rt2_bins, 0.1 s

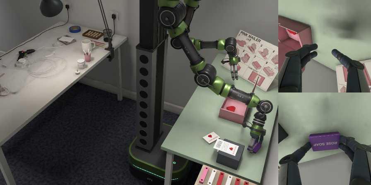R 641 -274 820, 14 0 -99, 24 97 3, 70, tips 0 -43 145, 12 45 147, -12 45 147. L 405 235 895, 36 -39 -85, 1 91 -42, 37, tips 0 28 145, 12 -26 147, -12 -27 147. Base. Camera 598 -1575 2052, -37 71 -60, 89 46 0

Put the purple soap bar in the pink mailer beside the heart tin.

0 124 130 136 127 126 135 143 128 128 128 128 128 128 128 128 128 128 128 128 128 128 128 180 128 128 128 128 128 128 128 128 128 128 128 128
